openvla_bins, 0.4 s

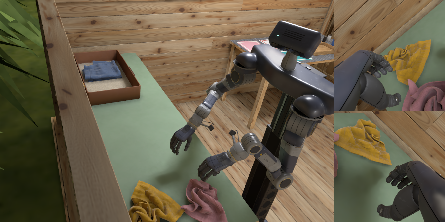R 76 210 1516, -16 88 44, -77 17 -62, 50, tips 15 14 124, 21 79 125, 4 80 125, -13 79 122, -28 81 109. L 179 274 1249, -25 77 59, 95 7 32, 50, tips 15 -14 125, 21 -79 126, 4 -80 125, -13 -79 122, -27 -82 109. Base. Camera 1165, 9 -81 -58

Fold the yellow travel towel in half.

127 137 135 128 128 128 135 128 128 128 128 128 128 128 128 128 128 128 128 128 128 128 129 129 128 128 128 128 133 128 128 128 128 128 128 128 128 128 128 128 128 128 128 128 128 128 128
